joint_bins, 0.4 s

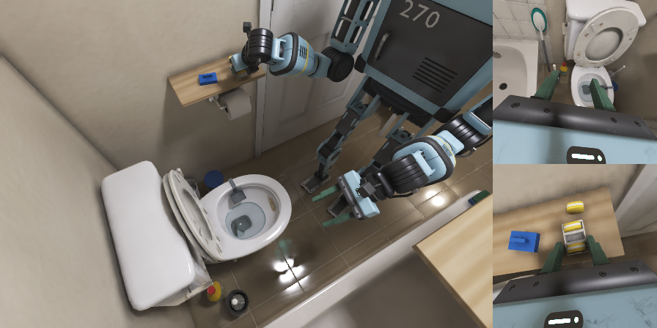R joints 22 -9 18 110 125 107 61, 351 -438 916, -12 -61 -78, -98 19 0, 46. L joints 16 -6 -7 102 12 -63 159, 521 112 883, 70 -33 -64, -43 -90 -1, 60. Torso joints 516. Base. Camera 806 150 1505, -31 -39 -87, -77 64 -1

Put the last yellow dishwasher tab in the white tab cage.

131 128 127 132 125 132 123 106 128 128 128 128 128 128 128 139 128 128 128 128
